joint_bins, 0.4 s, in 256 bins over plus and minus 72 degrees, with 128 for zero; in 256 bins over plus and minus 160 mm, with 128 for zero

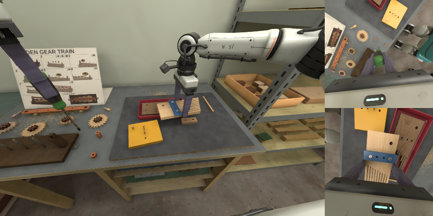R joints 113 34 -109 86 -71 86 -42, 512 -193 94, 0 0 -100, 100 -1 0, 96. L joints 131 37 -102 82 121 -107 -8, 458 215 277, 0 0 -100, -82 -58 0, 31. Torso joints 307. Base. Camera 152 -19 424, 74 -17 -65, -23 -97 0

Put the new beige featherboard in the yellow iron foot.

129 111 131 134 132 123 149 171 128 128 128 128 128 128 128 0 128 128 128 128
